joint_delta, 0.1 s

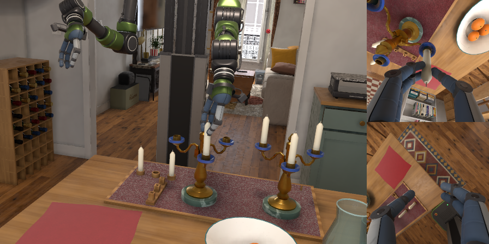R joints 21 4 117 40 -86 115, 539 -319 417, 34 -7 -94, -64 -75 -17, 51, tips 0 -35 145, 12 33 146, -12 33 146. L joints 3 44 38 -4 -42 -153, 770 235 298, 8 -22 -97, 92 40 -2, 10, tips 0 13 145, 12 -13 146, -12 -13 146. Torso joints 841. Base. Camera 1792 324 632, -94 -15 -30, -18 98 6

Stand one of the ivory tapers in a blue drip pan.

R500501500500500500499t500500500i500499500m500499500 L500507464497527503490t500484494i500516493m500515494 B500500500
